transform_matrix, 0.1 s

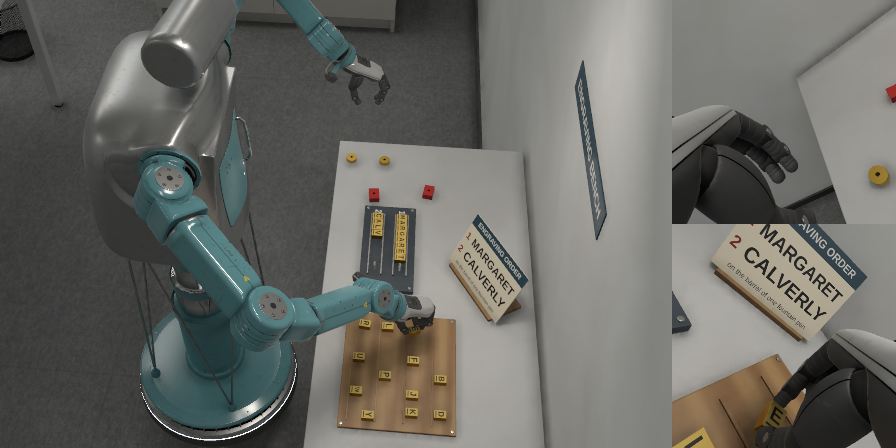R 549 -228 849, 3 1 -100, 93 37 4, 11, tips 15 28 124, 15 63 125, 7 44 68. L 407 369 979, 0 -1 -100, -97 -24 0, 35, tips 15 -22 124, 24 -72 125, 6 -72 125. Base. Camera 458 -1265 2446, -5 64 -77, 100 8 0
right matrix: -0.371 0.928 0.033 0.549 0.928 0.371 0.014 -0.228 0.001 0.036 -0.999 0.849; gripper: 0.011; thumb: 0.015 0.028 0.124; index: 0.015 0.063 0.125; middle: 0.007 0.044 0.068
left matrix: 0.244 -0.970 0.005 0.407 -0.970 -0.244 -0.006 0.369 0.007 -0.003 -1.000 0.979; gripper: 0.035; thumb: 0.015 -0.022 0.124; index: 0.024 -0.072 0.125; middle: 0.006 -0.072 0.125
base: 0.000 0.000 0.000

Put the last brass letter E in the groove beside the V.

right matrix: -0.314 0.949 0.034 0.532 0.949 0.314 0.012 -0.181 0.001 0.036 -0.999 0.858; gripper: 0.000; thumb: 0.016 0.041 0.120; index: 0.017 0.050 0.121; middle: 0.007 0.044 0.066
left gripper: 0.036; index: 0.023 -0.072 0.125; middle: 0.006 -0.073 0.125
